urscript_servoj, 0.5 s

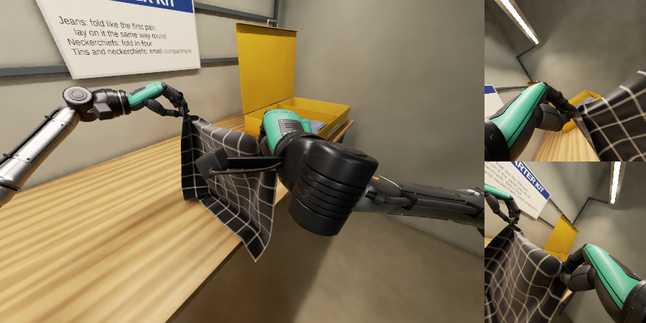R joints 87 40 -68 139 14 -99 81, 483 -47 1125, 67 8 -73, 74 -6 67, 0, tips 15 45 122, 22 55 126, 4 53 124, -13 48 121, -27 50 109. L joints 71 44 -35 75 115 -48 -44, 676 176 1138, 42 -62 -66, -45 50 -74, 0, tips 15 -42 123, 21 -56 125, 4 -55 125, -13 -52 121, -28 -54 109. Torso joints 224. Base. Head 0 24. Camera 159 0 1295, 84 0 -54, 0 -100 0
servoj([1.5182, 0.6960, -1.1880, 2.4308, 0.2369, -1.7327, 1.4182]) # right
rq_move(255) # right
set_thumb([0.015, 0.045, 0.122]) # right
set_index([0.022, 0.055, 0.126]) # right
set_middle([0.004, 0.053, 0.124]) # right
set_ring([-0.013, 0.048, 0.121]) # right
set_little([-0.027, 0.050, 0.109]) # right
servoj([1.2401, 0.7598, -0.6139, 1.3144, 2.0031, -0.8388, -0.7709]) # left
rq_move(255) # left
set_thumb([0.015, -0.042, 0.123]) # left
set_index([0.021, -0.056, 0.125]) # left
set_middle([0.004, -0.055, 0.125]) # left
set_ring([-0.013, -0.052, 0.121]) # left
set_little([-0.028, -0.054, 0.109]) # left
set_torso([0.224])
set_base([0.000, 0.000, 0.0000])
set_head([0.0002, 0.4197])

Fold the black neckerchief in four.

servoj([1.4706, 0.7802, -1.1631, 2.3955, 0.2645, -1.6172, 1.4041]) # right
set_thumb([0.018, 0.061, 0.115]) # right
set_index([0.020, 0.042, 0.120]) # right
set_middle([0.004, 0.049, 0.123]) # right
servoj([1.2725, 0.6857, -0.6562, 1.2426, 1.9432, -0.7984, -0.7568]) # left
set_thumb([0.016, -0.047, 0.121]) # left
set_index([0.021, -0.053, 0.124]) # left
set_base([0.000, 0.000, 0.0001])
